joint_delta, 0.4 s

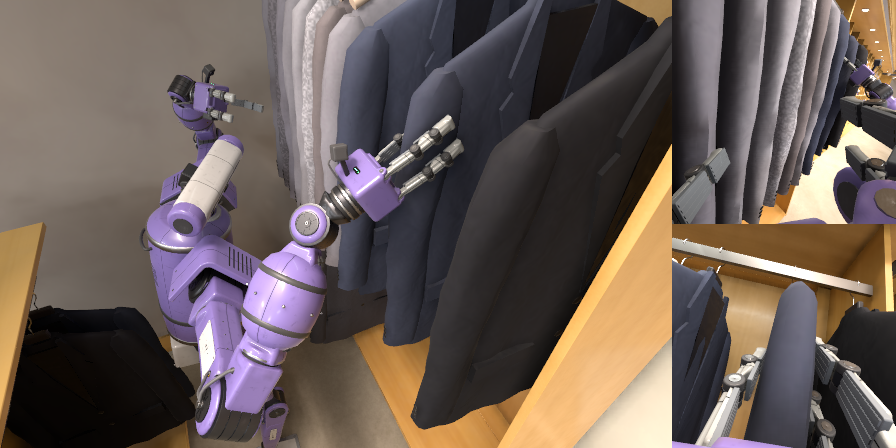R joints -40 97 100 112 -136 31 61, 418 -432 1776, 87 -1 50, -1 -100 -1, 46. L joints 35 83 68 134 -57 72 57, 224 189 1592, 65 -76 -7, -67 -61 42, 128. Torso joints 539. Camera 67 -913 2100, 26 70 -66, 93 -38 -4

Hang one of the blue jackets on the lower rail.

R506508499487497488497490 L500499500500500501499500
